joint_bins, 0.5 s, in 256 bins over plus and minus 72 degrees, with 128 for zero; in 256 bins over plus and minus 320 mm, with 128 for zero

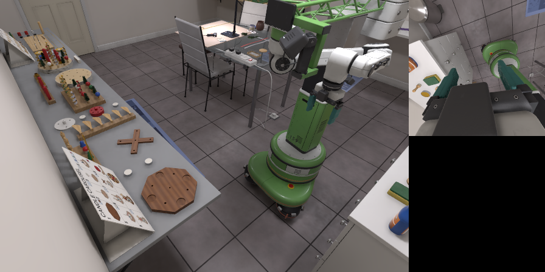R joints -138 98 73 124 -106 -100 12, 402 310 1148, 0 0 -100, 0 -100 0, 94. Torso joints 446. Base. Camera 1221 732 1718, -41 -64 -66, -85 53 1

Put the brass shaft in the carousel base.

128 128 128 128 128 128 128 255 144 128 128 128
